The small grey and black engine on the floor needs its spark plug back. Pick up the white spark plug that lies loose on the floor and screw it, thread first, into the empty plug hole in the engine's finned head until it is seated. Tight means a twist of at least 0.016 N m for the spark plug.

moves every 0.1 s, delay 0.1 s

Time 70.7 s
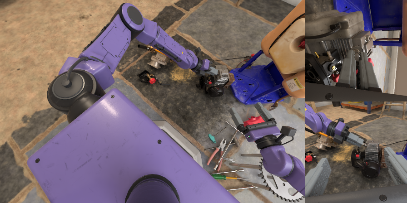C568 R595626295486520597598490516094e618561179 L592657357588547495536427442009e480577351

L500500500570537497500
L500500500566535497500
L500500500548526498500
L500500500527515499500
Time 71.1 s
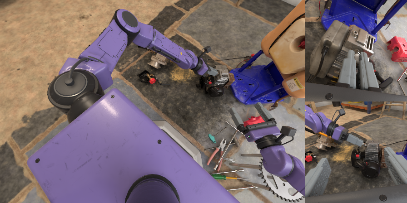C568 R595626295486520597598490516094e618561179 L592657358588547496501490400009e477582351

hold
hold
hold
hold
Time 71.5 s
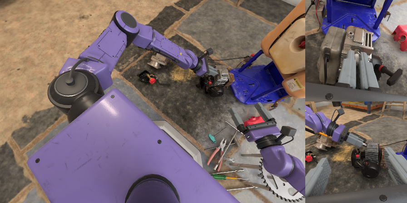C568 R595626295486520597598490516094e618561179 L592657358588547496497496400009e476582351

L500500500500500500515
hold
hold
hold
L500500500489494500500e500501500
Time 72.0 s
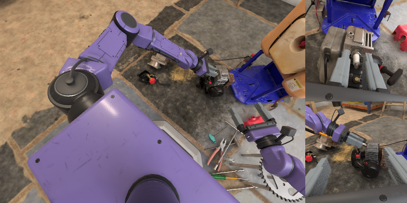C568 R595626295486520597598490516094e618561179 L592658358588547496498496400024e476582351

L500500500469483501500
L500500500449473501500
L500499500438467502500
L500499500433464502500
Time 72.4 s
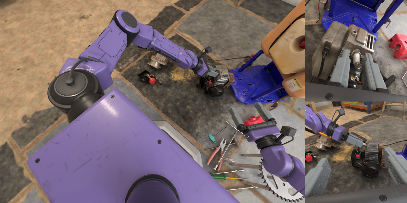C568 R595626294486520597598490516094e618561179 L592658357588547495520453414024e479579351

L500499500432463503500e512487499
L500500501432463503500
L500500501432463503500
L500500501431463502500
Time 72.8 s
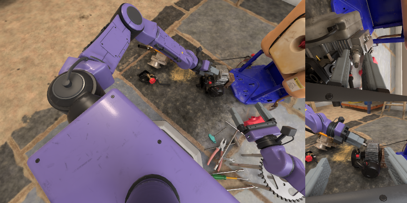C568 R595626295486520597598490516094e618561179 L592657358588547496546413482024e482575350

L500499500431463502500
L500500500431463502500
L500500500431464503500
L500500500431464503500e505495498
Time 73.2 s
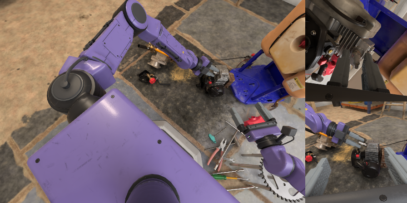C568 R599625292487520597598490516094e622560176 L596656355588547495539434564024e490571348

L500500501432463503500
L501499500432463503500
L500500500431463502500
L500500500431463502500
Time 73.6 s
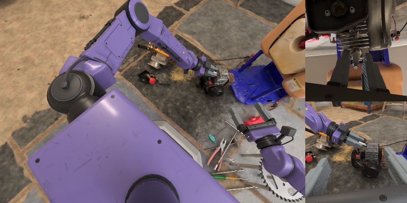C568 R595626295486520597598490516094e618561179 L592658358588547496504501600024e487571349

L499500500431463502500
L500500499431463502500e503498499
L500500499431464502500
L500500500431464502500
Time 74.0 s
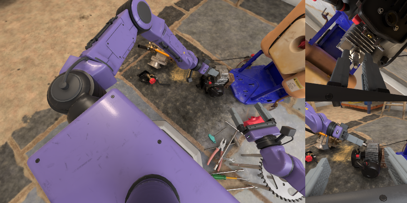C568 R595626295486520597598490516094e618561179 L592658358588547496470562573024e488570348

L500499500431464503500
L500500501431463503500e503498499
L500500500431463503500
L500500500431463502500
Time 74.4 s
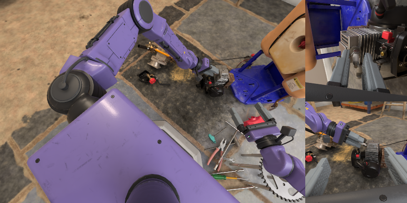C568 R595626295486520597598490516094e618561179 L592657358588547496453587484024e489569348

L500500500431463502500e500500500
L500500500440468502494
L500500500456476502500
L500500500473485501482
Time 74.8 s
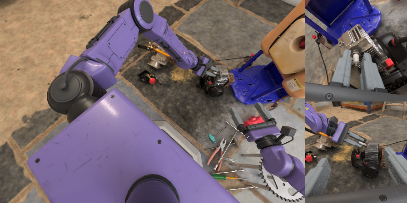C568 R595626295486520597598490516094e618561179 L592658358588547496467555423018e490568348

hold
L500500500494497500500
hold
L500500500511506500500
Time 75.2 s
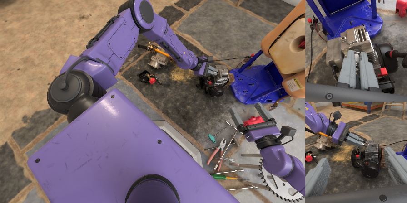C568 R595626295486520597598490516094e618561179 L592658358588547496474540412009e490568348

L500500500533517499500
L500500500552528498500e498502501
L500500500563534498500
L500500500568536498500
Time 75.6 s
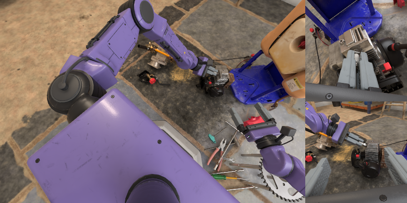C568 R595626295486520597598490516094e618561179 L592658358588547496461569439009e489569348

L500500500569537498500e497502502
L500500500570538498500
L500500500570538498500
L500500500570538498500
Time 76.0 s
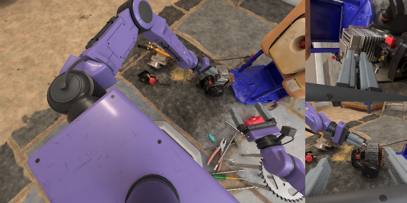C568 R595626295486520597598490516094e618561179 L592657358588547496455587521009e489569348

L500501500570538498500e496504501
L500501500570538498500
L500501500570538498500
L500501500570538498500
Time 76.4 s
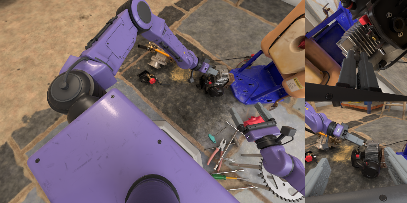C568 R595626295486520597598489516094e618561179 L592657358588547496482542589009e487570349

L500501500570538498500
L500501500570537497500
L500501500570537497500e493506502
L500501500570537497500
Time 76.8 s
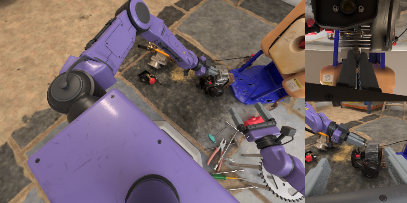C568 R595626295486520597598489516094e618561179 L592657358588547496522467592009e486571349

L500501500570538498500
L500501500571538498500e493507502
L500501500571538498500
L500501501570537497500e488512503
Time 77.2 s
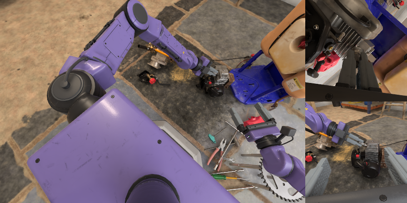C568 R595626295486520597598489516094e618561179 L592658358588547496547413516009e484574350

L500500501570537497500
L500500501570537497500
L500500500570538498500e488514502
L500500500570538498500
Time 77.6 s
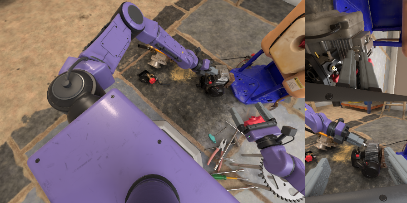C568 R599625292487520597598490516094e622560176 L597656355588547495533433433009e485576349

L500500500570538497500
L500500500558531498500
L500500500537520498500
L500500500518510499500
